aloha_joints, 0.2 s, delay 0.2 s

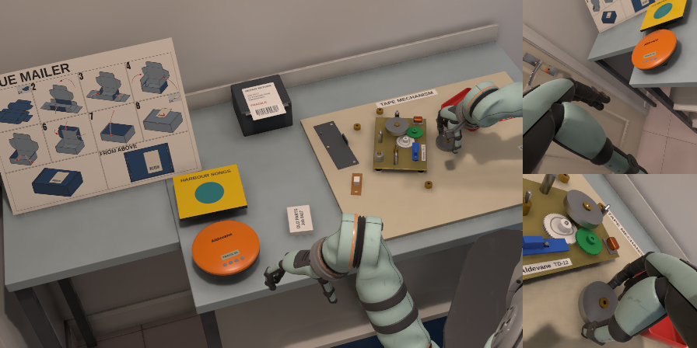R joints -24 58 -3 117 35 -77 99, 287 -495 22, 0 -1 -100, 68 -74 0, 32, tips 13 8 104, 12 70 105, 6 37 62. L joints 19 -6 -19 131 43 -146 73, 391 103 194, 0 0 -100, -100 0 0, 81, tips 13 10 103, 18 -89 104, 3 -89 105. Torso joints 329. Base. Camera 83 775 1222, 33 -62 -71, -92 -39 -8
[0.325, -0.105, -0.329, 2.286, 0.744, -2.552, 1.275, 1.00, 0.013, 0.010, 0.103, 0.018, -0.089, 0.104, 0.003, -0.089, 0.105, -0.417, 1.010, -0.057, 2.039, 0.609, -1.343, 1.729, 0.40, 0.013, 0.008, 0.104, 0.012, 0.070, 0.105, 0.006, 0.037, 0.062, 0.329, 0.000, 0.000, 0.000]

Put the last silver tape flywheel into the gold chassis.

[0.325, -0.105, -0.329, 2.286, 0.744, -2.552, 1.275, 1.00, 0.013, 0.010, 0.103, 0.018, -0.089, 0.104, 0.003, -0.089, 0.105, -0.418, 1.010, -0.057, 2.039, 0.609, -1.342, 1.728, 0.19, 0.014, 0.021, 0.103, 0.014, 0.057, 0.104, 0.006, 0.037, 0.057, 0.329, 0.000, 0.000, 0.000]
